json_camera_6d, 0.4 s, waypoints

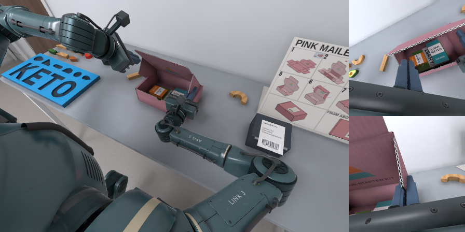R 73 -102 616, 48 -72 50, 88 36 -33, 2. L -130 -191 532, 37 -9 93, 49 86 -12, 2. Base. Camera 1303, -1 -61 -80
{"right": {"position": [0.073, -0.102, 0.616], "rotation": [-0.057, -0.595, -0.802, 0.875, 0.356, -0.327], "gripper": 0.002}, "left": {"position": [-0.130, -0.191, 0.532], "rotation": [0.787, -0.500, -0.361, 0.495, 0.861, -0.115], "gripper": 0.002}, "base": [0.000, 0.000, 0.000]}

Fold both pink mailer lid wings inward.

{"right": {"position": [0.074, -0.103, 0.616], "rotation": [-0.065, -0.591, -0.804, 0.872, 0.358, -0.335], "gripper": 0.000}, "left": {"position": [-0.078, -0.223, 0.509], "rotation": [0.920, 0.232, -0.316, -0.233, 0.972, 0.035], "gripper": 0.000}, "base": [0.000, 0.000, 0.000]}
